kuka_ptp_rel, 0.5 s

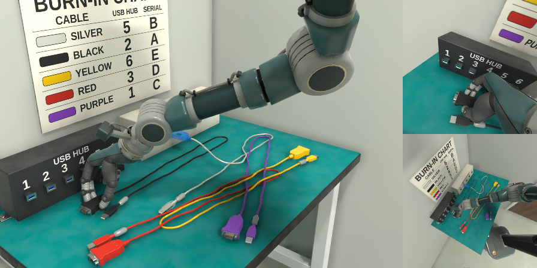R joints -11 31 2 77 19 -28 51, 444 -414 17, 24 25 -94, 73 -69 0, 25, tips 14 24 124, 24 65 126, 6 65 125, -10 40 64, -21 39 58. Torso joints 915. Base. Camera 260 335 486, -5 -92 -40, -100 5 0

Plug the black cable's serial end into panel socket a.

PTP_REL {A1 -0.29, A2 0.19, A3 0.23, A4 0.80, A5 0.05, A6 -0.56, A7 0.14}
GRIP(10.2)
SET_thumb({thumb_x 0.0, thumb_y 2.3, thumb_z -1.0})
SET_index({index_x 0.0, index_y -1.4, index_z -0.4})
SET_middle({middle_x -0.2, middle_y -1.3, middle_z -0.7})
SET_ring({ring_x 0.1, ring_y -0.1, ring_z -3.7})
SET_little({little_x -0.3, little_y 0.6, little_z -3.2})
